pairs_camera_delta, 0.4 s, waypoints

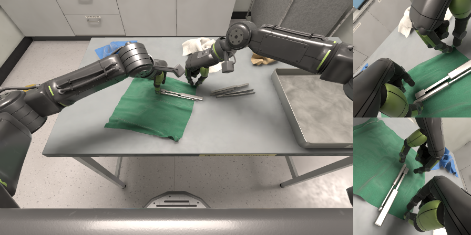R 66 -128 626, -1 52 85, -97 -23 13, 0, tips 15 38 124, 16 57 126, 6 44 74, -10 40 66, -21 39 59. L -56 -116 623, 0 52 85, -24 83 -51, 20, tips 15 -22 124, 15 -71 125, 7 -43 74, -10 -40 66, -21 -39 60. Base. Head 0 58. Camera 1327, 0 -53 -85

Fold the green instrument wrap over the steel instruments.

R: position x=-3 y=+6 z=+9 index index_x=+0 index_y=+0 index_z=-1 middle middle_x=+0 middle_y=+0 middle_z=+1 ring ring_x=+0 ring_y=+0 ring_z=+0 little little_x=+0 little_y=+0 little_z=+0 | L: position x=+0 y=+4 z=+8 grip=-1 thumb thumb_x=+0 thumb_y=+0 thumb_z=+0 index index_x=+0 index_y=+0 index_z=+0 middle middle_x=+0 middle_y=+0 middle_z=+0 ring ring_x=+0 ring_y=+0 ring_z=+0 little little_x=+1 little_y=+0 little_z=+0 | base forward=+0 left=+0 turn_left=+0.0
